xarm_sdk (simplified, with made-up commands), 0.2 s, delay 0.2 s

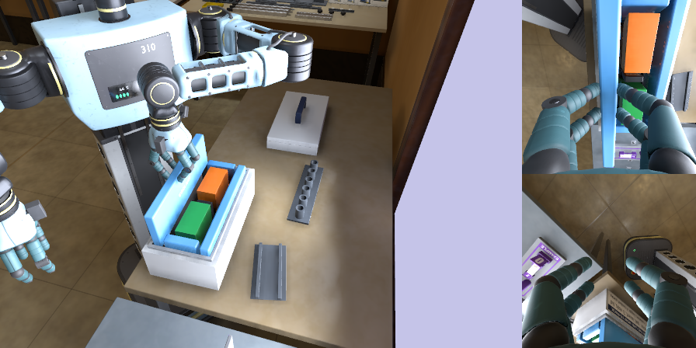R 364 -339 189, 0 0 -100, -100 6 0, 41, tips 19 -29 131, 19 29 131, -19 29 131, -19 -29 131. L 308 -22 200, -3 2 -100, 78 62 -1, 15, tips 18 15 130, 19 -16 130, -19 -16 130, -19 15 130. Base. Camera 913 -236 735, -60 45 -66, 60 80 0
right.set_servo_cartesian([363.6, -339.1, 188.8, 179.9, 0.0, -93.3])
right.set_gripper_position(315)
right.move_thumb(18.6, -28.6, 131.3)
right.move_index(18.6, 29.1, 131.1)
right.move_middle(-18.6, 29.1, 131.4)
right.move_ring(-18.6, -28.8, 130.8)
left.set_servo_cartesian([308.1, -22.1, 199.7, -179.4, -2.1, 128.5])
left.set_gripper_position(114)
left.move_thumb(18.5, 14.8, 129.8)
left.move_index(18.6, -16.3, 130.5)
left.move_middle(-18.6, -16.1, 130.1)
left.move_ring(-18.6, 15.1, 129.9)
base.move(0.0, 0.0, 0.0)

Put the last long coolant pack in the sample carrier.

right.set_servo_cartesian([363.5, -339.1, 188.8, 179.9, 0.0, -93.4])
right.move_index(18.6, 29.1, 131.2)
right.move_middle(-18.6, 29.0, 131.4)
right.move_ring(-18.6, -28.7, 130.9)
left.set_servo_cartesian([303.6, -20.1, 168.0, -179.4, 0.3, 128.9])
left.set_gripper_position(1)
left.move_thumb(18.5, -10.3, 115.8)
left.move_index(18.6, 23.6, 102.1)
left.move_middle(-18.6, 23.8, 102.1)
left.move_ring(-18.6, -22.5, 103.7)
base.move(0.0, -0.1, 0.0)
